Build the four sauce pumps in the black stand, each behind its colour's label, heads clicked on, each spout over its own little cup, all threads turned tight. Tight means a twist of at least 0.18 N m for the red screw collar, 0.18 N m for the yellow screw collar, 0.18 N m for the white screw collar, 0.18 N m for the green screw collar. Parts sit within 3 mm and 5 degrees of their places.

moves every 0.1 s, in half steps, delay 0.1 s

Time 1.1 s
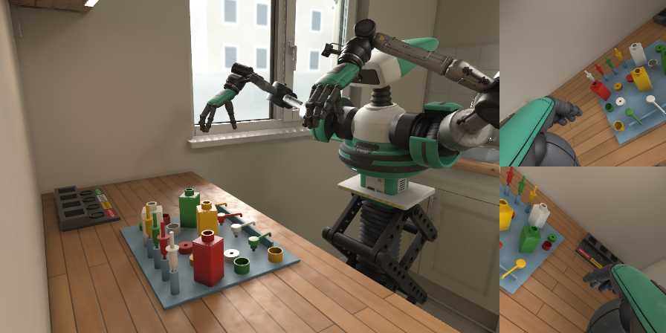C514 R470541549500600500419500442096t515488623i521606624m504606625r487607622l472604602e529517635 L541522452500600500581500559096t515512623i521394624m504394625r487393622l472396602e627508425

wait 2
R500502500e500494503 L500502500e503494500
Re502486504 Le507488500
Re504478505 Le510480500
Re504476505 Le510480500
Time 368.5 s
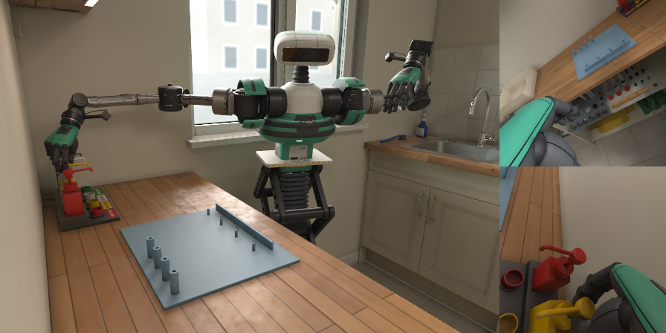C514 R352568506489599498501498400011t514534624i524560625m506559624r490543556l478542551e419518583 L619522537500600500575500566096t515512623i521394624m504394625r487393622l472396602e672517613

hold
Rt502507498i499495499
Rt502506498m500498499
Rt501504499i499496498
Rt501503499m501499499r500500501
Rt501504499l500500501
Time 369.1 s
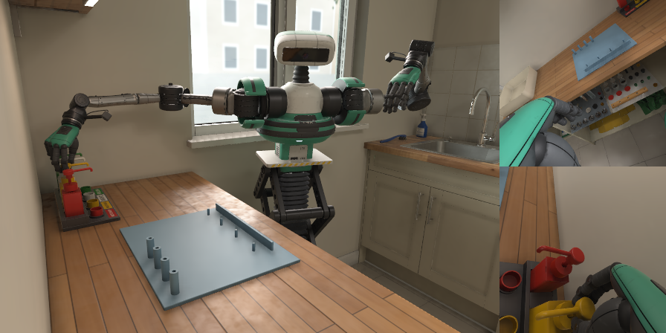C514 R352568506489599499496498400011t513533624i524560625m506559624r490543556l478542551e419517585 L619522537500600500575500566096t515512623i521394624m504394625r487393622l472396602e672517613

Rt501502500i500498500
Rt500501500i500500501m499500500r500500499l500500499
Rt500499500i500501500m499501500l500500499
R500500500500502500500t500499500i500501500m499502501
Rt500498499i500502499m500502500
R500500500500498500500t500497500i500503500m500503500
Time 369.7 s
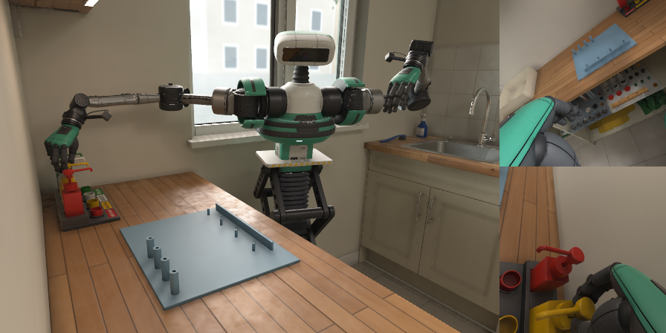C514 R352568506489599499495498400014t513532624i524562625m505560624r490543555l478542551e419517585 L619522537500600500575500566096t515512623i521394624m504394625r487393622l472396602e672517613

Rt501491500i500509500m500509500r500499502l500500501
R500498500500502500500t501488501i500512501m500513501r500498506l501498505
Rt501490501i500510500m501511501r500499505l501498504
R500500500500498500500r500497505l501498505
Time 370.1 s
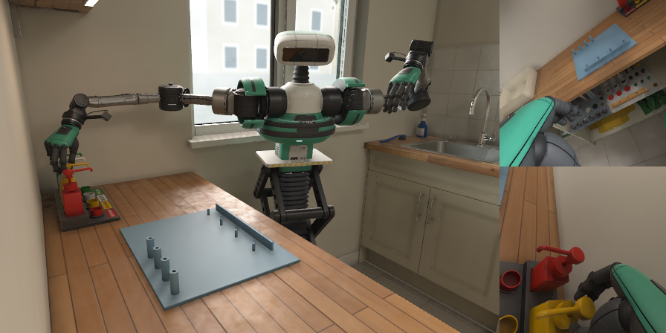C514 R352568506489599499495498400031t514524624i524570625m505569625r490542558l478541552e419517585 L619522537500600500575500566096t515512623i521394624m504394625r487393622l472396602e672517613

R500482500r500498504l500500503
R500452500500500500500t501499500m500501500l500500503
R501426498500506500500r500500502
R503414492498514499500
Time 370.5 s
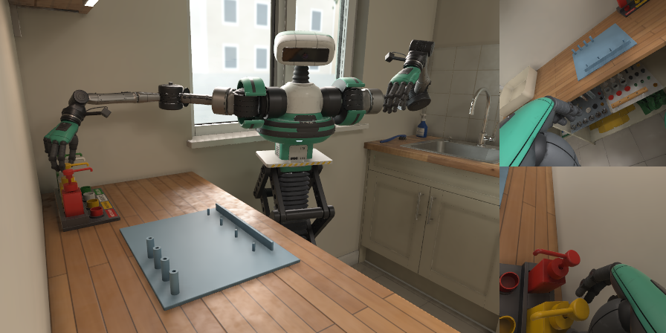C514 R352563506489599499496498400042t514518625i524576625m506575625r490539564l478540557e419516584 L619522537500600500575500566096t515512623i521394624m504394625r487393622l472396602e672517613

R505416486497522498500r500501501l500500501
R508428486498530496500r500501501
R511438488498534496500r500501501
R514444491497534498500l501499501
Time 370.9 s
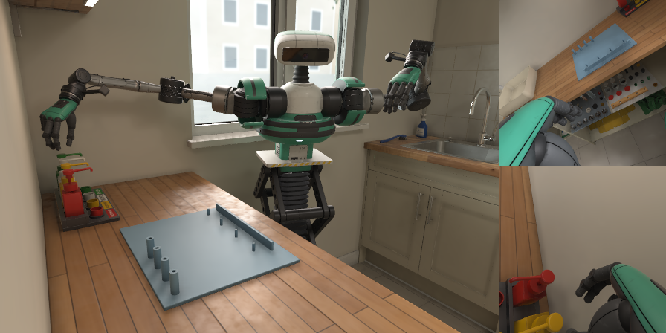C514 R353546504490600499480498402042t515518624i524576625m506576625r490540565l478540559e420510585 L619522537500600500575500566096t515512623i521394624m504394625r487393622l472396602e672517613

R522448494495534496500
R531454498496536495500e515454523
R539464504498536496500
R545474510498536496500
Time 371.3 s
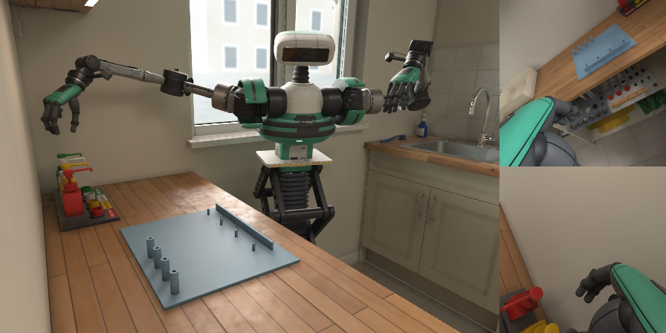C514 R358535503493600499455496411042t515518624i524576625m506576625r490540566l479539560e422502589 L619522537500600500575500566096t515512623i521394624m504394625r487393622l472396602e672517613

R548486515498536496500
R550498519498536496500
R549506521498534493500
R550512524498534493500e522480531
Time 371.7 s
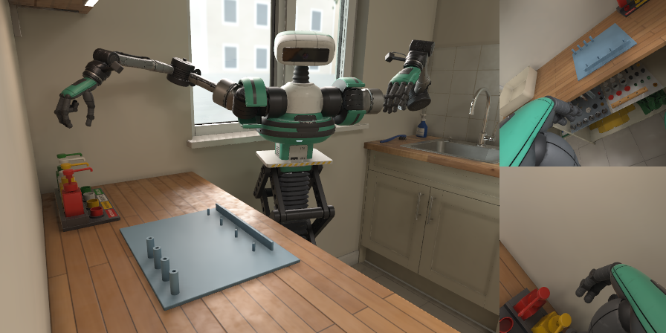C514 R368532506495600500433497426042t515518624i524576625m506576625r490540566l479539560e428492598 L619522537500600500575500566096t515512623i521394624m504394625r487393622l472396602e672517613

R550518527499536494500e514500532
R550524529501536496500e506516532
R550528529501528496500e502528531
R549530528501518496500e498540533
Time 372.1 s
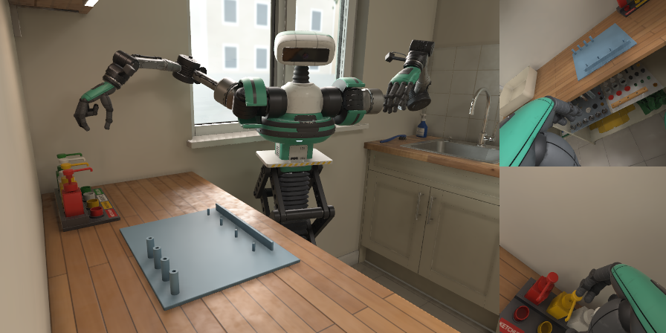C514 R379535512498600500415498447042t515518624i524576625m506576625r490540566l479539560e432491605 L619522537500600500575500566096t515512623i521394624m504394625r487393622l472396602e672517613

R536524522502510497500e497536525
R517512510501504498500
hold
hold
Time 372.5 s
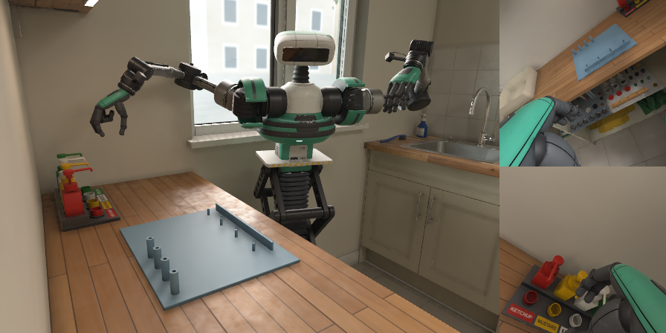C514 R387540516500600500411499455042t515518624i524576625m506576625r490540566l479539560e432497610 L619522537500600500575500566096t515512623i521394624m504394625r487393622l472396602e672517613

hold
hold
hold
hold
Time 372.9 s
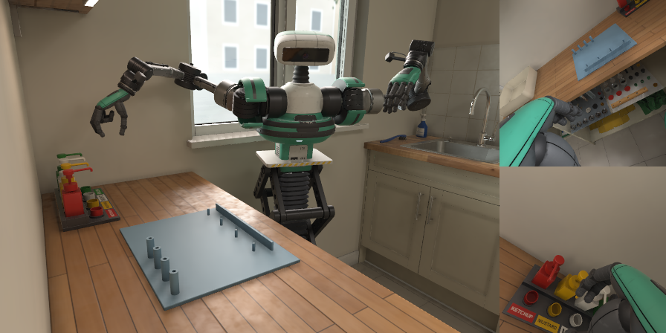C514 R387540516500600500411500455042t515518624i524576625m506576625r490540566l479539560e432497610 L619522537500600500575500566096t515512623i521394624m504394625r487393622l472396602e672517613

hold
hold
hold
hold
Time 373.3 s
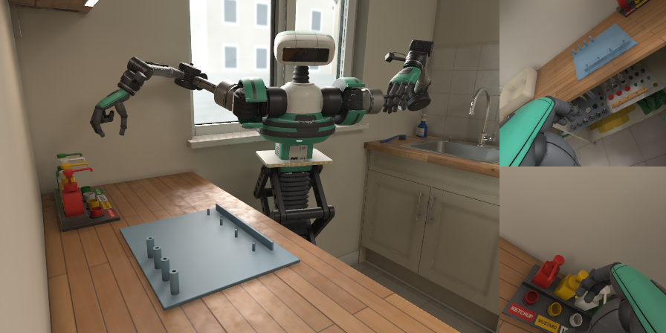C514 R387540516500600500411500454042t515518624i524576625m506576625r490540566l479539560e432497610 L619522537500600500575500566096t515512623i521394624m504394625r487393622l472396602e672517613

hold
hold
hold
hold
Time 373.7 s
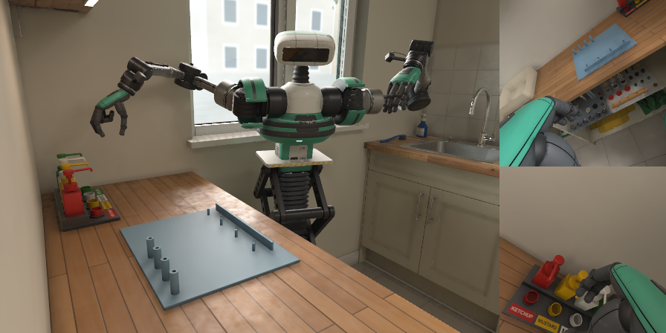C514 R387540516500600500411500454042t515518624i524576625m506576625r490540566l479539560e432497610 L619522537500600500575500566096t515512623i521394624m504394625r487393622l472396602e672517613

done
